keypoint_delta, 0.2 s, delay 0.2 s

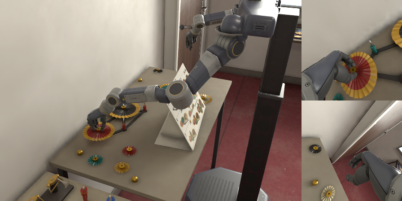R 265 731 1974, 0 100 0, -17 0 99, 27, tips 15 26 124, 24 68 125, 6 68 125, -10 40 66, -21 39 59. L -255 869 1219, 0 100 0, 93 0 -36, 17, tips 15 -31 124, 24 -62 125, 7 -63 125, -10 -43 56, -22 -42 51. Base. Camera 1735, 0 50 86, 100 0 0

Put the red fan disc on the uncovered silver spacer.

R500500500501500495499500504t500500500i500500500m500499500r500500499l501500499 L501509500486501505513500494t501487496i499506498m499506497r500501500l501501501 B500500500
